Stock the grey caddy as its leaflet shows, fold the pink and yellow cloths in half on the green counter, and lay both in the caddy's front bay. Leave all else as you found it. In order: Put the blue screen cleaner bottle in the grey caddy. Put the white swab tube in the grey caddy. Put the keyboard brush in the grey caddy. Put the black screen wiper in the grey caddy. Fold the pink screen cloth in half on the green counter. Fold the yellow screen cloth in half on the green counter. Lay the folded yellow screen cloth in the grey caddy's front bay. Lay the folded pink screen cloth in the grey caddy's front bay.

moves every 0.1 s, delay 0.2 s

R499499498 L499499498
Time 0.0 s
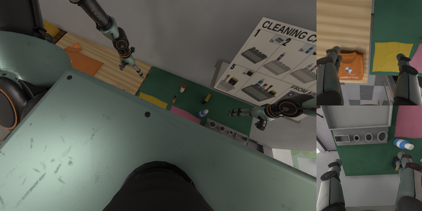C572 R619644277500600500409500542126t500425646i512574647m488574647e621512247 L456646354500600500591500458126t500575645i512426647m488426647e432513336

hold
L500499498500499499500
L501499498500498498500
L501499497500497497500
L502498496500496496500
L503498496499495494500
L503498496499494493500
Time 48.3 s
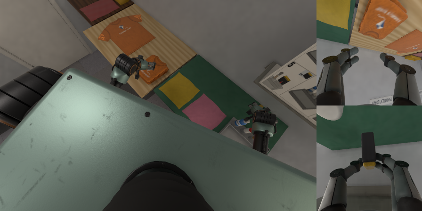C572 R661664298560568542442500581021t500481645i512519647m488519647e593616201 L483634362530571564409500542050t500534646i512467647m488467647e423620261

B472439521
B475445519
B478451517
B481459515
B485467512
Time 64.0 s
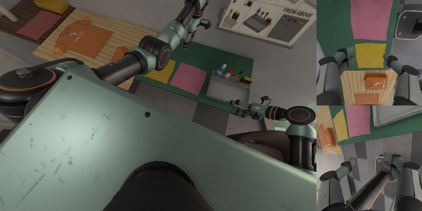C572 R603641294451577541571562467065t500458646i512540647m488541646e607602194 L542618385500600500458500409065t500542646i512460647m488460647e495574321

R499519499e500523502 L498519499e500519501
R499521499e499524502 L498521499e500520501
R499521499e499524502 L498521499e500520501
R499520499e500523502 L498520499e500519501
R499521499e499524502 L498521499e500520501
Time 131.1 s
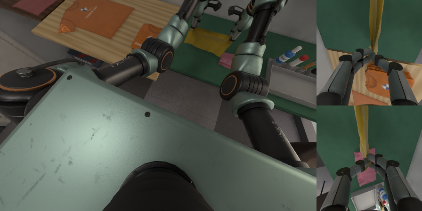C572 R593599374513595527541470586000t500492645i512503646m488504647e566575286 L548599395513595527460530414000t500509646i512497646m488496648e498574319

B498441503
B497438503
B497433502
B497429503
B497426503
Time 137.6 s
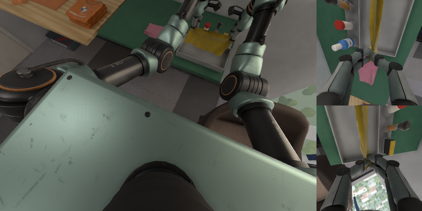C572 R592599374513595527541470586000t500492645i512503646m488504647e566575287 L547599395512595527460530414000t500509646i512497646m488496648e497574319

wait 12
R505499506501500500500 L505499507501500499500
R511499514503501499500 L511499516503501499500
R514500519504501498500 L513499521504501498500
R512502519504501498500 L512501521504501498500
R509504516504500498500 L509504517505501498500
R506506511505500498500 L506507512505501498500
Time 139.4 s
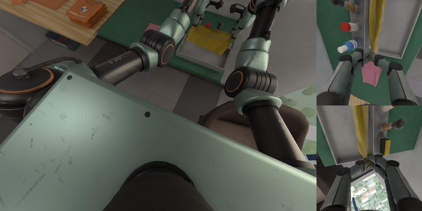C572 R597599380515594531541466585000t500492645i512503646m488504647e569568289 L552599402514594530459533415000t500509646i512497646m488496648e497565323

R503510505505500498500 L502511505505500497500
R501514499504500498500 L499513500504500497500
R497517494504500499500 L497517494504500497500
R495517490505499499500 L495517491504501496500
R493520484506498501500 L492520485503502495500
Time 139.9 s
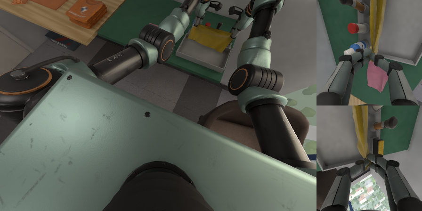C572 R599605384518591537540459582000t500492645i512503646m488504647e569573287 L554605406518591537460541418000t500509646i512497646m488496648e497571321

R491522480506498502500 L489522481501502495500
R491523479504498504500 L489523479499502495500
R491522480503497504500 L489522480498503495500
R491522480502497505500 L489522481497503495500
R491520481501497505500 L489520482496503496500
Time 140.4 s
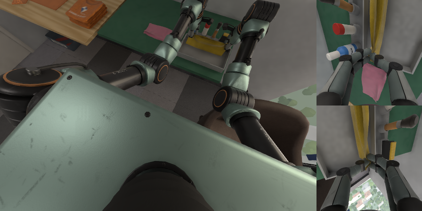C572 R596614377514588545539454579000t500492645i512503646m488504647e564589279 L551614399526588539461546420000t500509646i512497646m488496648e494587313

R492517482499498506500 L491517483496502497500
R493513485498498505500t500525485i500483490 L493513486495502498500m500522488
R496507491t500517490i500490494m500488492 L495507491t500483490i500509494m500513492
Rt500500497i500505498m500503497 Lt500499497i500494499m500497497
R500499499500500501500t500488500i500516501m500514500 L499500499t500511500i500484501m500486499
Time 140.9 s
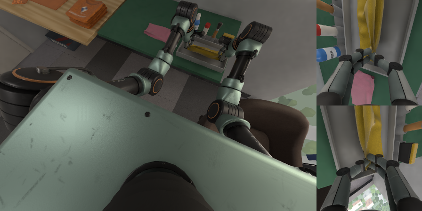C572 R591625368503589546540457581000t500492645i512503646m488504647e563600271 L546625390534589531460543419000t500509646i512497646m488496648e488599307

R500499499t500485501i500517501m500516500 Lt500513500i500483501m500485499
Rt500486502i500515502m500514501 Lt500513501m500486500
Rt500494500i500506500m500506500 Lt500505500i500494500m500493500
Rt500499500 Lm500498500
R499497498499500500500t500496500i500504500m500504500 L499497498499500501500t500505500i500495500m500495500
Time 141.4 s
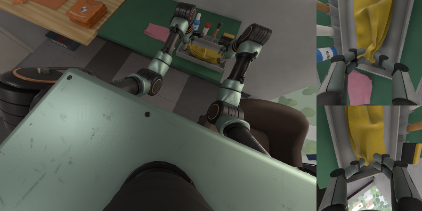C572 R591625368502589545540457581024t500479645i512520647m488520646e563600271 L546625390534589530460543419024t500521645i512480646m488481646e488599307

R497488495495501500500t500495500i500506500m500506500 L498488495497499504500i500494500m500495500
R495478492491501500500t500495500 L496478491494498507500
R494473490490502500500i500503500m500503500 L496473489494498508500
R494476489491502500500 L495476489495499507500
R496484493 L497484492497499504500
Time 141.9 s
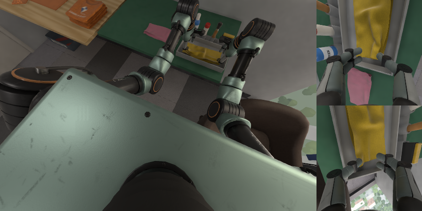C572 R590620366503592538541464584035t500474645i512526646m488526646e563595275 L545620388527593526459535416035t500526645i512474646m488475646e491594309

R498493497498500500500
hold
hold
hold
hold
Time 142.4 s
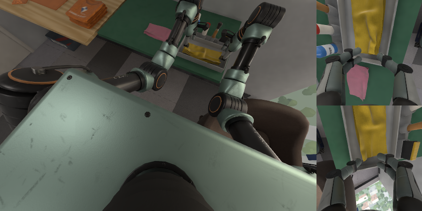C572 R589615363503595532542470586036t500473645i512526646m488526646e563593277 L544615385523595523459530414035t500527645i512474646m488475646e493592310

R500499499 L500499500
R501499500 L501499500
hold
hold
hold
R498501501495500500500 L500501499497500503500
